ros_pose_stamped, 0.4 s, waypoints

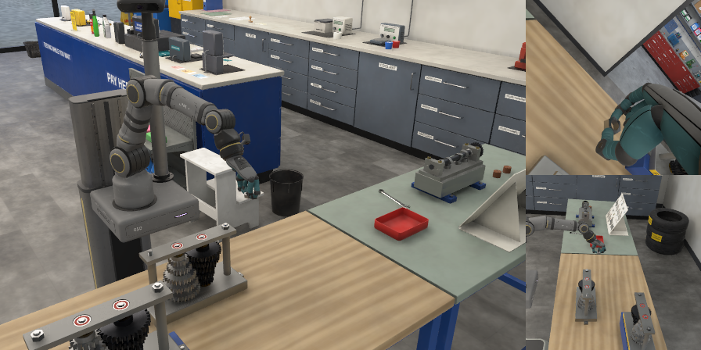R 566 127 1120, 0 0 -100, 100 2 0, 7, tips 15 24 90, 15 52 92, 5 37 54. Base. Camera 1565 -546 1733, -74 53 -41, 59 81 0
pose: {position: {x: 0.5662, y: 0.1273, z: 1.1201}, orientation: {x: 0.702, y: 0.713, z: 0.002, w: 0.001}}
gripper: {position: 0.0074}
thumb: {thumb_x: 0.0145, thumb_y: 0.0245, thumb_z: 0.0903}
index: {index_x: 0.0149, index_y: 0.0518, index_z: 0.0916}
middle: {middle_x: 0.0054, middle_y: 0.0372, middle_z: 0.0536}
base: {forward: 0.0000, left: 0.0000, turn_left: 0.000}

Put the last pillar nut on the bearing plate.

pose: {position: {x: 0.5707, y: 0.0994, z: 1.2001}, orientation: {x: 0.616, y: 0.788, z: 0.002, w: 0.001}}
gripper: {position: 0.0000}
thumb: {thumb_x: 0.0147, thumb_y: 0.0298, thumb_z: 0.0879}
index: {index_x: 0.0161, index_y: 0.0457, index_z: 0.0889}
middle: {middle_x: 0.0054, middle_y: 0.0372, middle_z: 0.0535}
base: {forward: -0.0001, left: -0.0003, turn_left: 0.000}
